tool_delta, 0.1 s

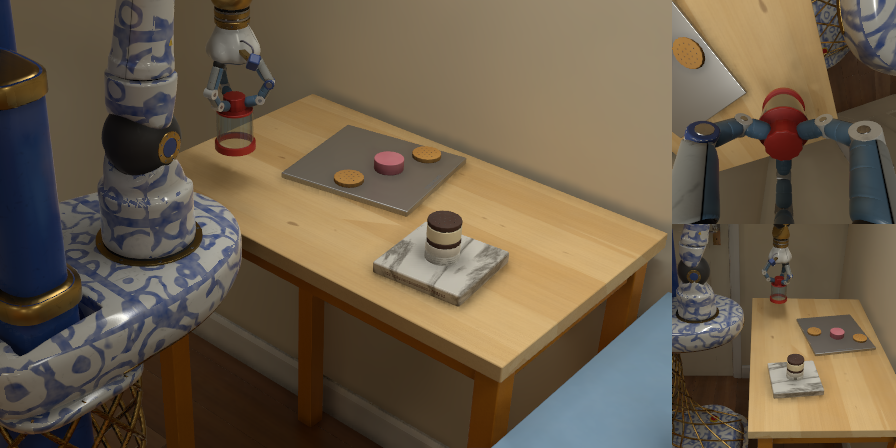R -158 824 1760, 0 100 0, -100 0 6, 32, tips 0 -24 132, 21 12 132, -21 12 132. Base. Camera 983, 1 52 86, 100 -2 0

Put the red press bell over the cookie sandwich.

R529456495500501500485t500506497i490495495m510495495 B500500500
